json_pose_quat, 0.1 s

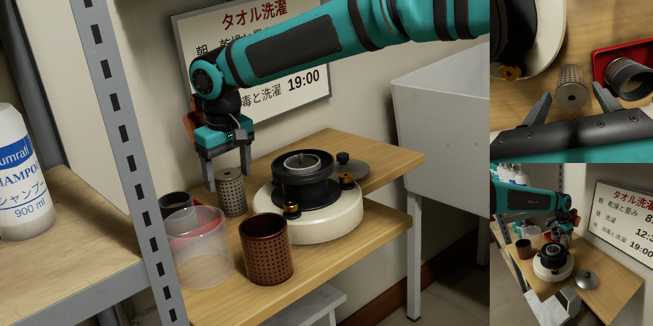R 848 136 80, 16 -1 -99, 7 100 0, 78. Camera 59 667 518, 74 -54 -40, -64 -75 -16
{"arm": {"position": [0.848, 0.136, 0.080], "rotation": [0.080, 0.034, 0.996, -0.003], "gripper": 0.078}}

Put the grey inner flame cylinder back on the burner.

{"arm": {"position": [0.848, 0.137, 0.073]}}
